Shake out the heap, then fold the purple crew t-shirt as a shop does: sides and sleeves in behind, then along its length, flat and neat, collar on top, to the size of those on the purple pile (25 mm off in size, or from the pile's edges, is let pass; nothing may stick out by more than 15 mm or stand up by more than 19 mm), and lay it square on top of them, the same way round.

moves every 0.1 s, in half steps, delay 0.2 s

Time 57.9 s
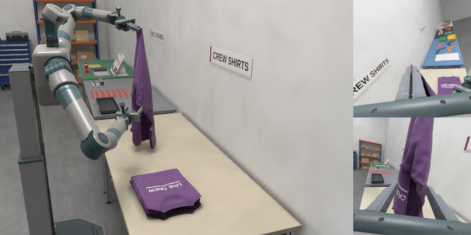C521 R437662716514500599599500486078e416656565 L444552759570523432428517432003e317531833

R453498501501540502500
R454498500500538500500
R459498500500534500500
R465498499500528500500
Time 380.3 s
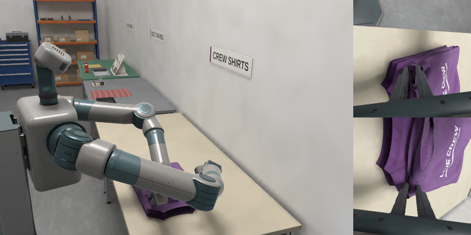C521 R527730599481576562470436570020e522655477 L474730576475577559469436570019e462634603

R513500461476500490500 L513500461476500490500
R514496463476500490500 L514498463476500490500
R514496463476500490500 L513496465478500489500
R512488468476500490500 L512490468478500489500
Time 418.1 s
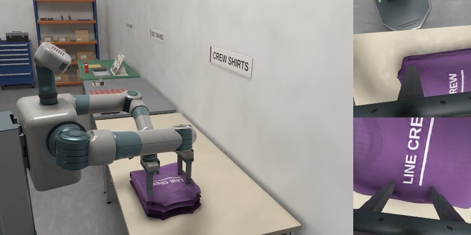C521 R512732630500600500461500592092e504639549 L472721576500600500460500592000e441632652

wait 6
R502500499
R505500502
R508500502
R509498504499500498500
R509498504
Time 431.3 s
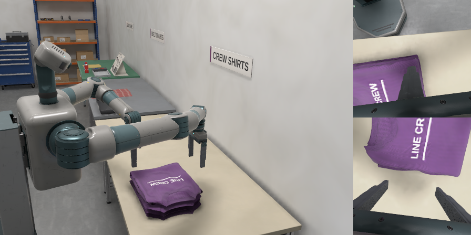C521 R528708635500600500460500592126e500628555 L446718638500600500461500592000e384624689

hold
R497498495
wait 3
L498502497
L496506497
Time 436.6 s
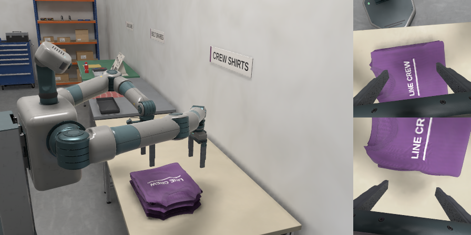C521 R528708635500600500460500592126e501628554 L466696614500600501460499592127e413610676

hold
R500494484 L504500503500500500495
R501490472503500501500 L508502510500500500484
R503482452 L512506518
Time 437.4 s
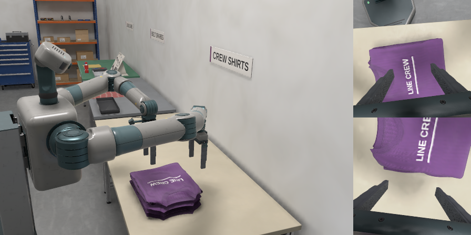C521 R529706628500600502461498592126e507626546 L469697617500600500460500592098e412611677

R506470416507500505500 L523510537500500500487
R506468416 L523510537
R508470415506500506500 L521512538500500500487
R508470415505500504500 L523512537
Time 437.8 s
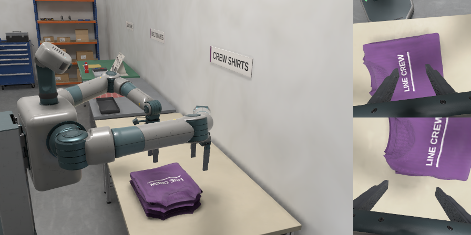C521 R530701615498600506461494592126e517621530 L472699623499600500460500592071e411613678

R509470417506500503500 L523512537502500499487
R507470418506500503500 L523510537
R506470416506500503500 L521510538502500499490
R504470417505500504500 L525512541
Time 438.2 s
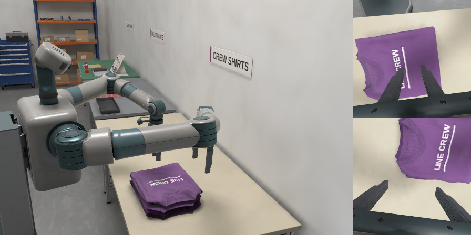C521 R532696602497599510461490591126e523618513 L477701630499600500460500592045e410615678

R502472417505500504500 L527518544499500498493e507510496
R499476416e508484415 L533524548e510516497
R495480413e506486421 L535528551500500500493
R493480413 L539528554
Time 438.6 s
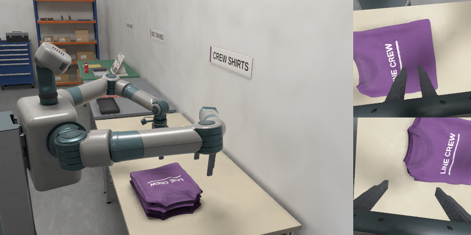C521 R533692589495599513461486591126e526616498 L481704636499600500460500592029e410616679

R493482413 L539532554502500499493
R493480413 L540532556
R493480413 L540532556501500497494
R491482414 L540530556
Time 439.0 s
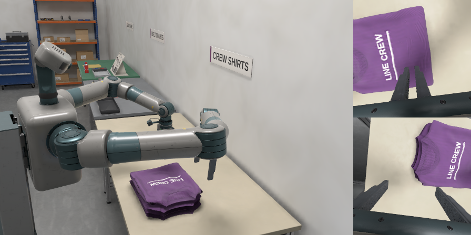C521 R532689575495599514461486591126e527613483 L487709645499600499460500592015e411619678

R491482414 L539532554502500499493
R491482414 L539534554
R491482414 L537534550
R487484416 L527538540
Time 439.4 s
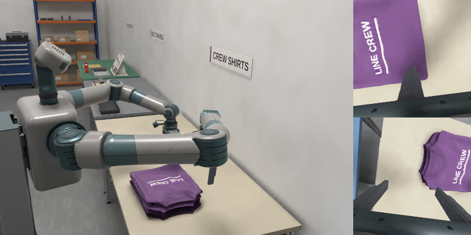C521 R531686561495599514461485591126e526613469 L494715654499600499460500592000e414624676

R485486424 L519540526
R483488436e484492447 L509538516
R484490451e488494461 L503532510
R488494470 L500518504
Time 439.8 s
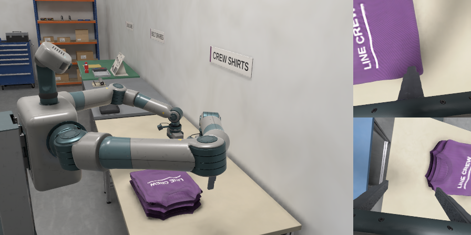C521 R530684548495599514461485591126e523612455 L499721660499600500460500592000e418628673

hold
hold
R497498499
hold
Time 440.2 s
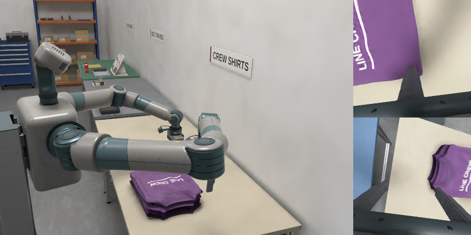C521 R528683543494599513461486591126e521612449 L500724661499600500460500592000e419631673

L497498499
hold
hold
R497498504
L497498502
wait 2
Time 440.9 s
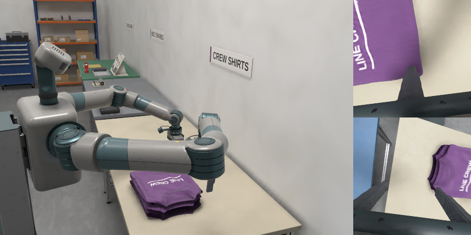C521 R528683543494599513461486591126e521612449 L500724661500600500460500592000e419631673

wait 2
L497500499
L497504499
L498508501
L497512502
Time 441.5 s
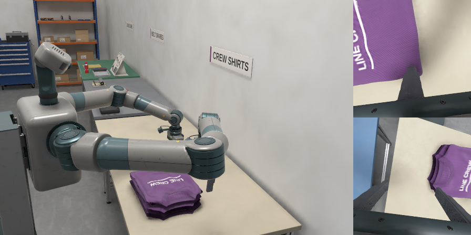C521 R528683543494599513461486591126e521612450 L499725661500600500460500592000e419631673

L497514502
L497516502
L497516502
L495516503
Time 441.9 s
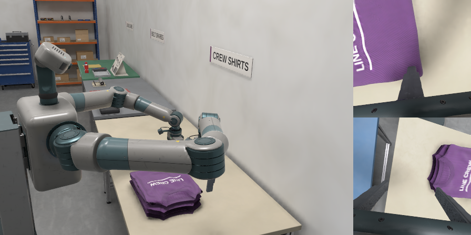C521 R528683543494599513461486591126e521612450 L499727662500600500460500592000e419632673

L495516503
L495516503
L497512502499500498500
L497510502
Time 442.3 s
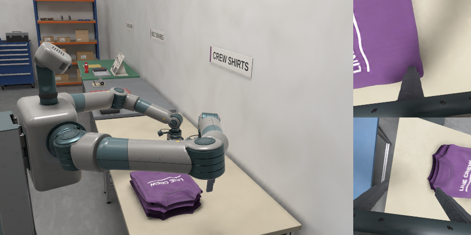C521 R528683543494599513461486591126e521612450 L499730662499600500460500592000e419634672

hold
hold
hold
L497494499
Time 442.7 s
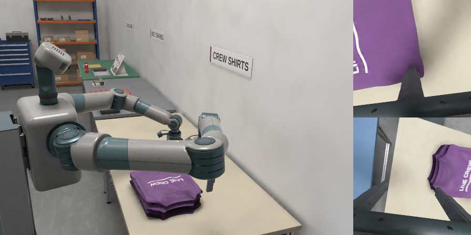C521 R528683543494599513461486591126e521612450 L499731662500600500460500592000e418635672

L497488499
L497480499
L497476499
L496470497502500499500
L495468496
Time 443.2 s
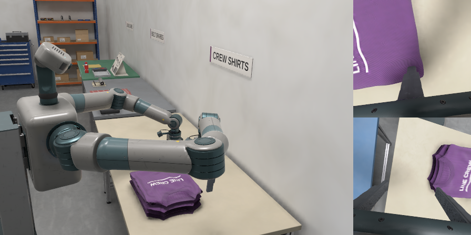C521 R528683543494599513461486591126e521612450 L499730662500600500460500592000e418635673

L493470495
L487476493
L479484491
L473490488
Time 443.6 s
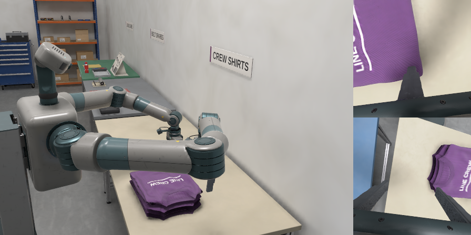C521 R528683543494599513461486591126e521612450 L499726662501600500460500592000e417632674

L470494487e489490509
L469496485
L467498486
L466498484
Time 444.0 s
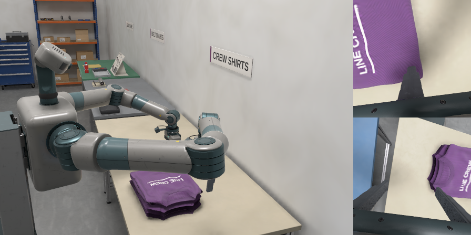C521 R528683543494599513461486591126e521611450 L495724660501600501460500592000e415630676

L468498484
L468498484
L469500485
L470502487
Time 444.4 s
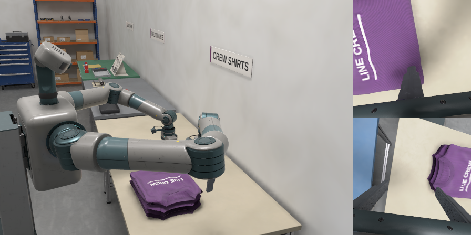C521 R528683543494599513461486591126e521611450 L490724658501600501460500592000e411629678

L474508490
L478514494
L485522497
L488528500
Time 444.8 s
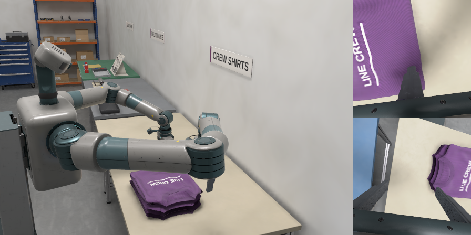C521 R528683543494599513461486591126e521611450 L486724656501600501460500592000e408628679

L492528502
L492528502
L495522503
L497518502
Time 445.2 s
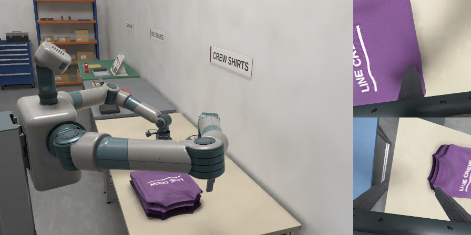C521 R528683543494599513461486591126e521611450 L484728656500600500460500592000e407631680

hold
hold
L497500499
hold
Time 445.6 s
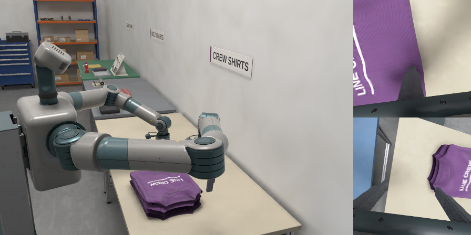C521 R528683543494599513461486591126e521611450 L484732656500600500460500592000e407633680

hold
L497490499
L497482499
L499468498
L498458497
L499450494
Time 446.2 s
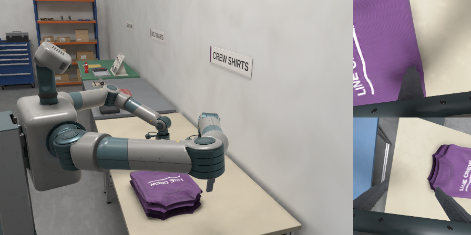C521 R528683543494599513461486591126e521611450 L484731656500600500460500592000e407632680

L500446491499500503516
L503448485
L506448478500500500534
L509454470500500500500
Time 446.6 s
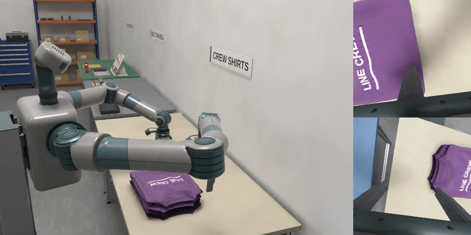C521 R528683543494599513461486591126e521611450 L484724655500600500460500592000e407629680

L510454465500500500517
L511456462e525476488
L511458462500500500518e528476484
Re501500506 L511458462e526474485
